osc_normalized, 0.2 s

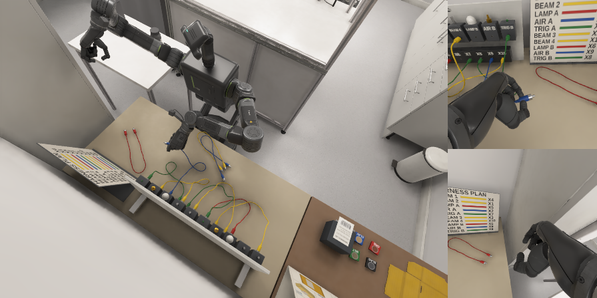R 425 -335 402, 16 23 -96, 82 -57 0, 13, tips 17 27 106, 17 66 108, 6 44 74, -10 40 66, -21 39 59. L 482 25 85, 13 -51 -85, -95 -32 4, 2, tips 18 -34 106, 18 -57 108, 7 -45 62, -10 -43 56, -22 -42 51. Base. Camera 819 459 1105, -42 -15 -89, -51 86 9

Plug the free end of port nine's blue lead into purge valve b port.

[0.000, 0.000, 0.000, 0.000, 0.000, 0.000, 0.74, 0.000, 0.000, 0.000, 0.000, 0.000, 0.000, 0.000, 0.000, 0.000, 0.000, 0.000, 0.000, 0.000, 0.000, 0.000, 0.086, 0.089, 0.050, -0.003, 0.017, 0.232, 1.00, -0.005, 0.013, 0.007, -0.003, -0.012, 0.007, 0.000, 0.000, 0.000, 0.000, 0.000, 0.000, 0.000, 0.000, 0.000, 0.000, 0.000, 0.000]
